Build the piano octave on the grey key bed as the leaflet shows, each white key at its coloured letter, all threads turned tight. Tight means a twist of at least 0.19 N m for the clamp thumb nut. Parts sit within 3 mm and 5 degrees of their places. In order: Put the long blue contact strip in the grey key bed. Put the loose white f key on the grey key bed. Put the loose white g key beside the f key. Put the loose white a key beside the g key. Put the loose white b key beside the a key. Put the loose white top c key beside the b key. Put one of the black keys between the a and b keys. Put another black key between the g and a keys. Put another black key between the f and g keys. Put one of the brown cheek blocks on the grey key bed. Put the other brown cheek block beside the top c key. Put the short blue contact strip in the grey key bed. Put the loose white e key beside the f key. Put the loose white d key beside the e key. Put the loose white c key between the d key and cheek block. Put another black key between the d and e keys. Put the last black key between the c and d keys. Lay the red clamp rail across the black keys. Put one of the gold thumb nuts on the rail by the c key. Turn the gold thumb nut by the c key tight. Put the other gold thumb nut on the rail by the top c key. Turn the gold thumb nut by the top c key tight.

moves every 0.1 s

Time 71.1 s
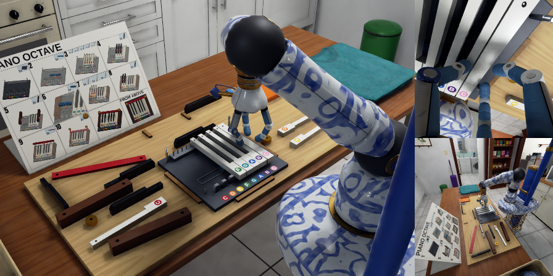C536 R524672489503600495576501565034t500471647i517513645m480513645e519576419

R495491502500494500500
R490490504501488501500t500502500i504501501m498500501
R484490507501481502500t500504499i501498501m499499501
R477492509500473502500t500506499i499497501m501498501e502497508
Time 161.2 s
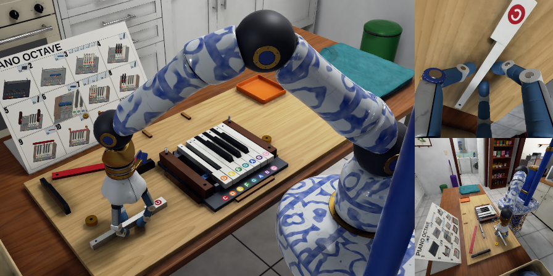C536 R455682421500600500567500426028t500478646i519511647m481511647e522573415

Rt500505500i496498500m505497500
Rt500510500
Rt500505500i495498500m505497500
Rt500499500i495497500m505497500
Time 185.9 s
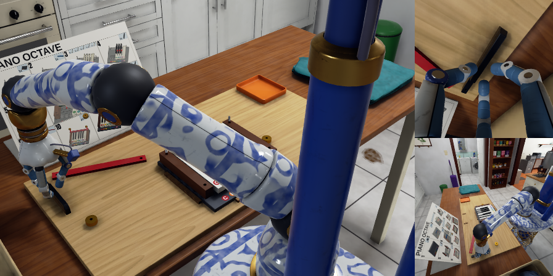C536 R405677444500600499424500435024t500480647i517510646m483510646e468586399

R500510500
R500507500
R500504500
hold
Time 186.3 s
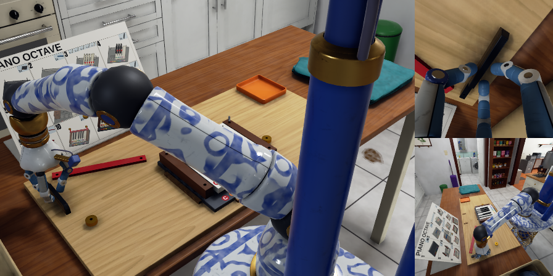C536 R405680444500600499424500435024t500480647i517510646m483510646e467588400

hold
Rt500503500i498499500m502499500
Rt500505500i496497500m504498500
Rt500505500
Rt500506500i496497500m504497500
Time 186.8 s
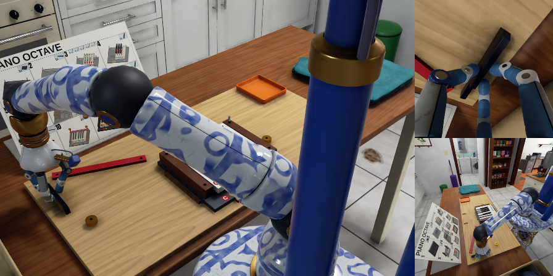C536 R405679444500600500424500435018t500484647i515509647m485509647e467588400

Rt500500499i500499500m504497500
Rt500500499m505497500
Rm505496499
Rm506496499
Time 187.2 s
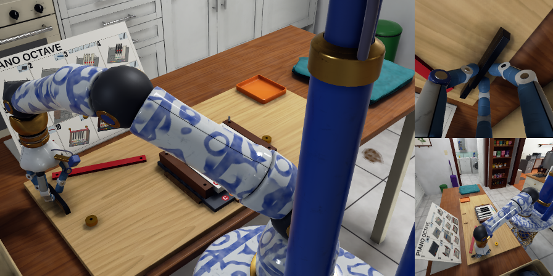C536 R405679444500600500424500435016t500483647i514508647m489507647e467588400

Rt500504498i496498498m504497497
Rt500508497i491495496m507495495
hold
Ri495496498m505495497
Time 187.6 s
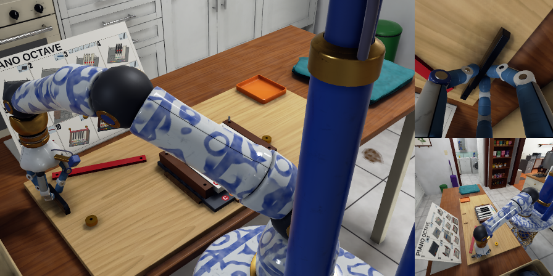C536 R405680444500600500424500435009t500484647i510507645m492507646e467588400

Ri497497498m504495497
hold
hold
R501495501
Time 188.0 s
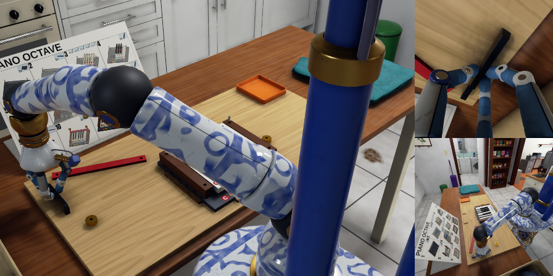C536 R405679444500600500424500435009t500484647i509506645m492506645e467588400

R502489501
R507482502
R513476504
R524473508i499497499
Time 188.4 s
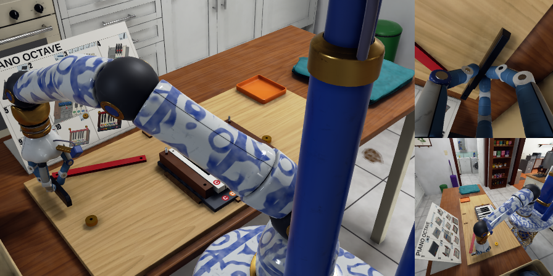C536 R408672445500600500424500435009t500484647i509506645m492506645e470583399

R536473512500500499500e521472496
R547478515
R554482518500500498500i499496499m503494498
R559487520
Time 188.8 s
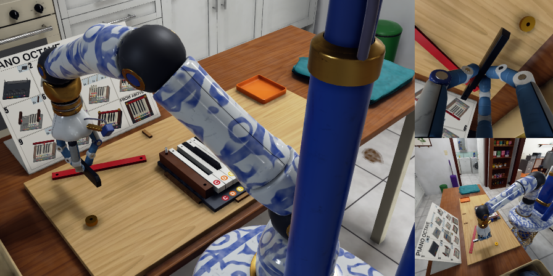C536 R427662450500600500424500435009t500484647i509506645m492506645e482569398

R560491520501500498500
R559494519e527481501
R559497519500501498500
R560500520500501497500
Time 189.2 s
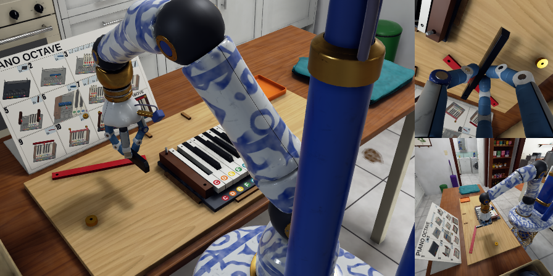C536 R454659458501600501424502435009t500484647i510506645m492506646e496560398

R559501520
R554504518
R549508516501500498500
R537512513
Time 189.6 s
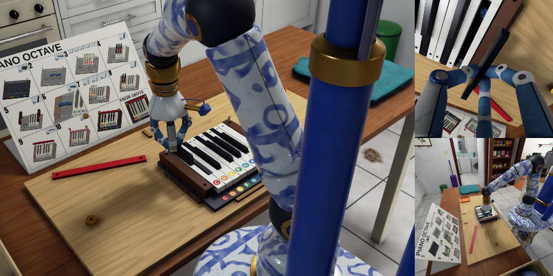C536 R478661466504600501424504435009t500484647i510506645m492506646e505555401

R526515509
R516515505t500508496i499497499m502494497e494504505
R507512502e492504503
R502506501e496503502
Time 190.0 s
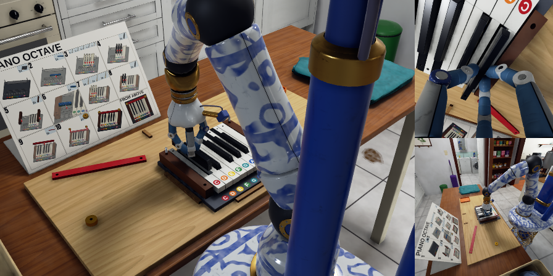C536 R486667468504600502424504435009t500484647i510506645m492506645e504557404

Re499501501
R500500500
hold
hold
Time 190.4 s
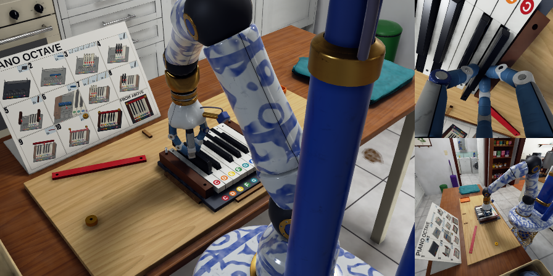C536 R486668468505600502424505435009t500484647i510506645m492506645e504557404

hold
R500501500500501499500
R500503500500501498500
R500505500500501498500
R500505500
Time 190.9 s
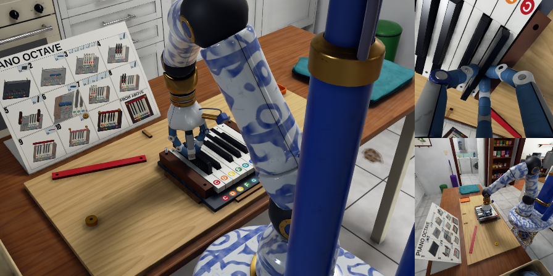C536 R486669468507600502423506436009t500484647i510506645m492506645e502558405

R499504500
hold
hold
R500500499
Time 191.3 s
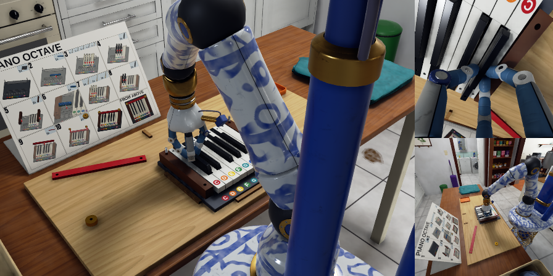C536 R486670468507600502423506436009t500484647i510506645m492506645e501558405

hold
R501500500
R501501501
R500503500
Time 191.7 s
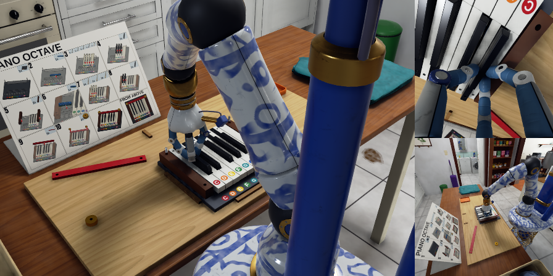C536 R486671468507600502423506436009t500484647i510506645m492506645e501558405

R500504500
R500504500
R500503500
hold
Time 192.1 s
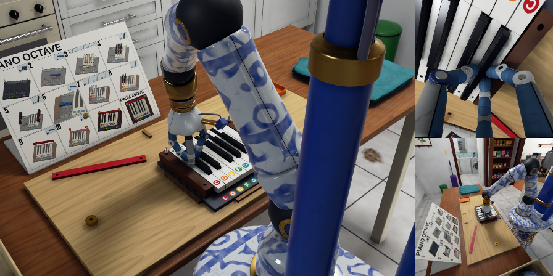C536 R486673468507600501423506436009t500484647i510506645m492506645e501559406

Ri500497499m501494498
hold
hold
Rt500504498i500498500m501497499
Rt500499500i500500501m501500500
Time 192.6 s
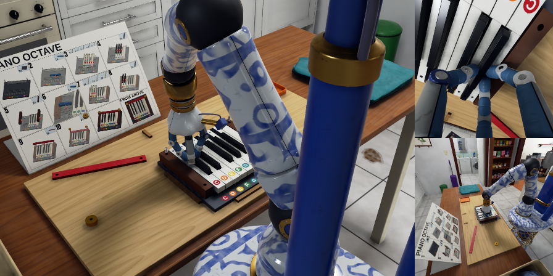C536 R486673468507600502423506436010t500484647i510506645m492506645e501559406

Ri501500500m499501500
Rt500499500i502501500m498501500
Rt500498500m497501500
Ri503501500
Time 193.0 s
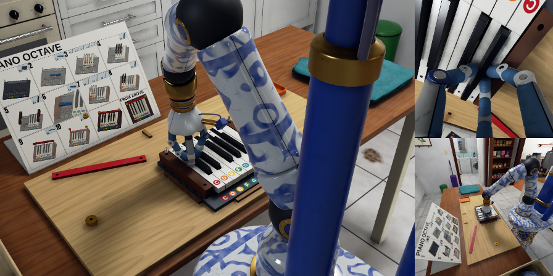C536 R486672468507600502423506436013t500481647i511507645m491508645e501559406

Ri502501500
Rt500501500i503501501m496501501
Ri503501501m495501501
Ri503501501
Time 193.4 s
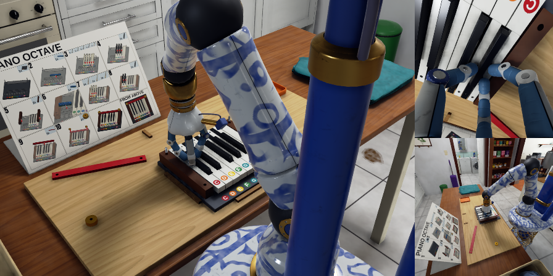C536 R486672468507600502423506436018t500481647i514508646m486508646e501559406

Ri502501501
hold
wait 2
R500495500
R500490500
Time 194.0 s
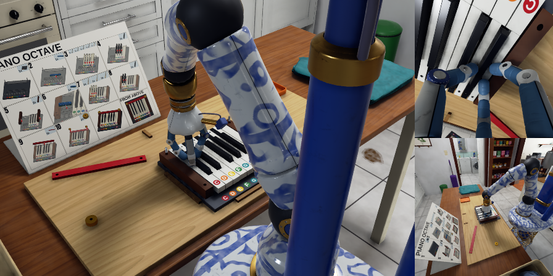C536 R486672468507600502423506436020t500481647i516509647m485509646e501558406

R500486500
R500485500
R500488500
R500492500
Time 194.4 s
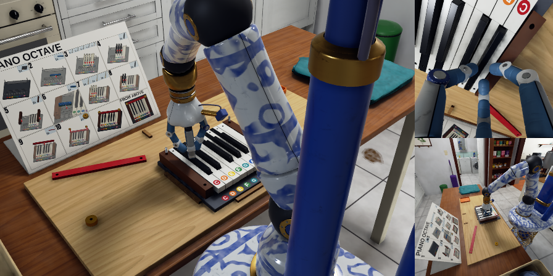C536 R486666468507600502423506436020t500481647i516509647m485509646e504556403

R500496500
hold
Rm499500500
hold
Rt500499500i501501500m499501500
Rt500491503i508505503m492505503
Rt500474505i526515506m474515506
